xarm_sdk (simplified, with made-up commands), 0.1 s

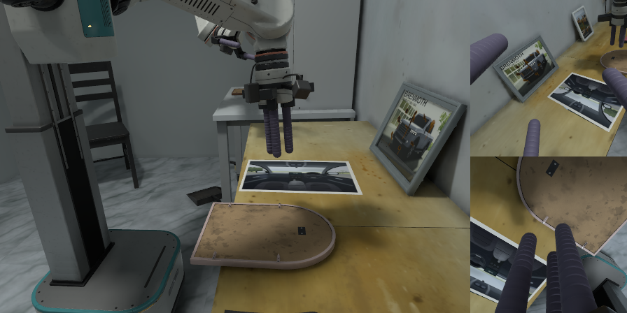R 666 -407 150, 8 -14 -99, -20 -97 12, 26. L 599 58 338, 67 -72 -14, -74 -68 -5, 116. Camera 651 -1023 376, -11 93 -36, 99 10 -5
right.set_servo_cartesian([665.8, -407.5, 150.3, 173.2, -5.7, -10.7])
right.set_gripper_position(194)
left.set_servo_cartesian([599.3, 58.0, 338.2, -160.6, -81.3, -66.7])
left.set_gripper_position(850)

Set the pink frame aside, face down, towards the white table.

right.set_servo_cartesian([648.6, -416.3, 142.8, 172.2, -12.7, -7.1])
right.set_gripper_position(245)
left.set_servo_cartesian([599.2, 57.7, 338.6, -160.0, -81.3, -67.3])
